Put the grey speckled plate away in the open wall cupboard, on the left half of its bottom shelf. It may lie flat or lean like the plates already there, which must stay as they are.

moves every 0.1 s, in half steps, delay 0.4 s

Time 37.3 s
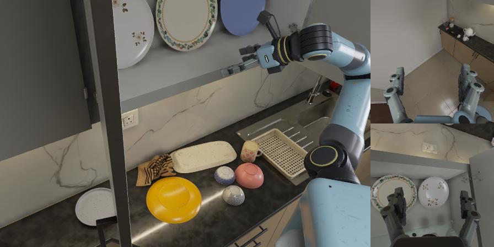C543 R540613438431556545444498417104e641618446 L515596203417555489503524597104e594627174

hold
R500502500e500504500 L500504500e500504500
R500512500e500512500 L500512500e500512500
R500524500e500524500 L500524500e500524500
R500538500e498538502 L500536500e498538500
R500548500e490556510 L500548500e483554495
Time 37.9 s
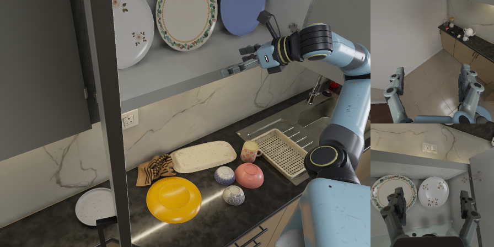C543 R540613438431556545444498417104e641618446 L515596203418555489503524597104e594628174

R500556500e478572521 L500556500e465568490
R500554502e481568517 L498554500e469564493
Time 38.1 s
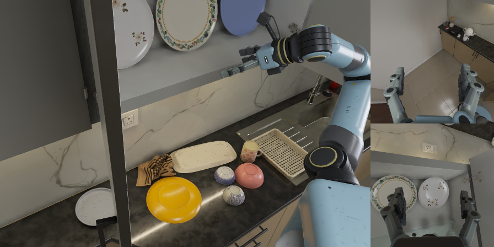C543 R540615438431556545444498417104e641620446 L515599203418555489503523597104e594630174

R498550502e493552505 L498548500e490550498
R500544500e502542498 L500544500e504542501
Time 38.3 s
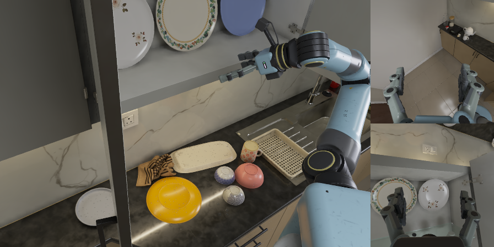C543 R540620438431556545444498417104e640626447 L515603203417555489503523597104e592635173

R504540499e507536495 L504542499e510538502
R504542501e503540496 L502542498e506542501
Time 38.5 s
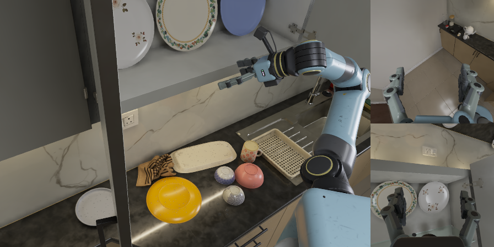C543 R540625438430556545445497417104e637633450 L515609203417555489503523597104e588642172

R500544500e502544498 L500544500e504544501
R498546500e498546502 L498546502e500546500
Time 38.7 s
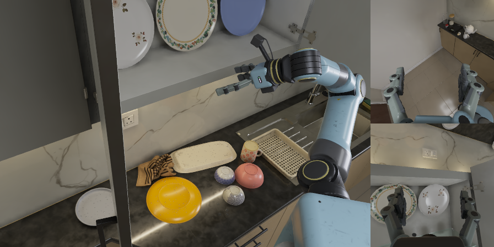C543 R539630438431556545444498417104e637638450 L514614203417555489503524597104e588647172

R498544500e500544500 L498544500e502544500
R500546500e495548503 L500546498e496548499
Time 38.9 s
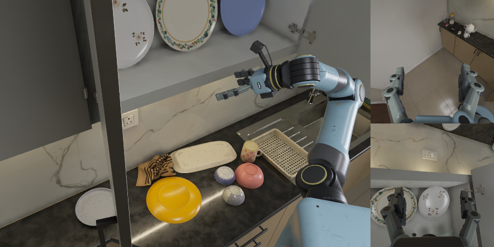C543 R540634438431556545444498417104e638641449 L515618203417555489503524597104e589651172

R502544500e498548502 L502546498e498546500
R502546500e498548502 L502546500e498546500
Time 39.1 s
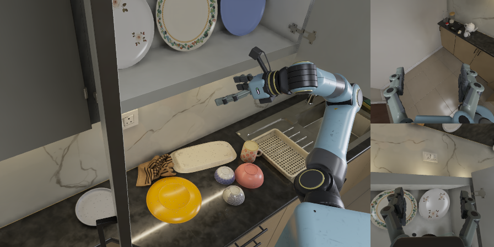C543 R540639438431556545444498417104e638646449 L515622203417555489503524597104e589655172

R500544502e500544500 L500544500e504544501
R500542500e505538495 L500542500e511538504
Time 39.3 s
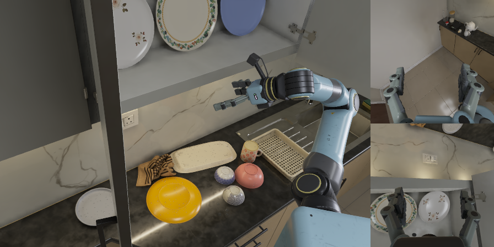C543 R540643438431556545444498417104e637651449 L515627203418555489503524597104e588660172

R500534500e522520479 L500534500e535522510
R502522500e524508478 L502522500e539510511
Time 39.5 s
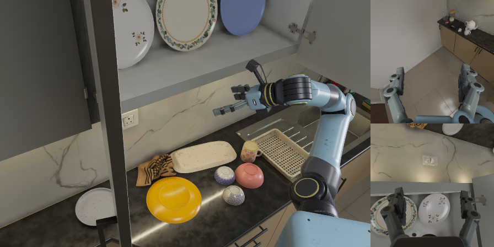C543 R540648438431556545444498417104e637656450 L515632203418555489503524597104e588665172

hold
hold
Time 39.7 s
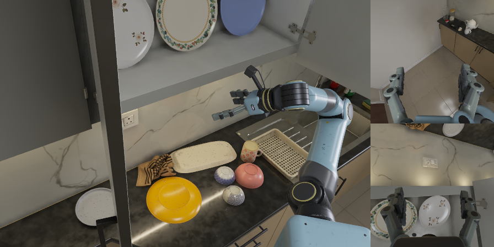C543 R540653438431556545444498417104e637660449 L515636203417555489503524597104e589669173

R498500500
hold
